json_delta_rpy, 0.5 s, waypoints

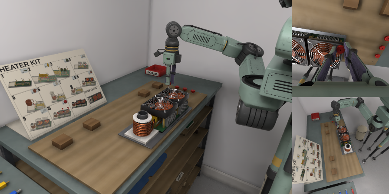R 644 -168 142, 0 0 -100, 18 -98 0, 22. Base. Camera 183 724 514, 50 -75 -42, -82 -57 4

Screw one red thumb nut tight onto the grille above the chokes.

{"arm": {"position": {"x": 0.2, "y": -1.2, "z": -10.4}, "rotation": {"roll": -0.2, "pitch": -0.2, "yaw": 0.3}, "grip": 0.11}, "base": {"forward": 0.1, "left": 0.0, "turn_left": 0.0}}
